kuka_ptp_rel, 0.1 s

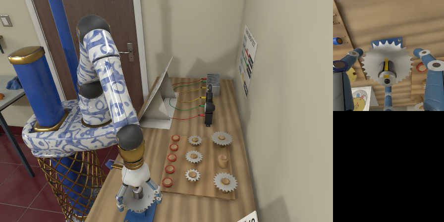R joints 55 34 -5 108 4 38 -105, 287 -382 921, 0 0 -100, 73 68 -1, 125, tips 0 -71 147, 61 34 147, -61 34 147. Torso joints 585. Base. Camera 403 -838 1553, -2 84 -55, 100 0 -3

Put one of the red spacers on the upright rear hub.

PTP_REL {A1 -0.01, A2 -0.23, A3 -0.02, A4 -0.02, A5 -0.04, A6 0.25, A7 0.03}
GRIP(124.9)
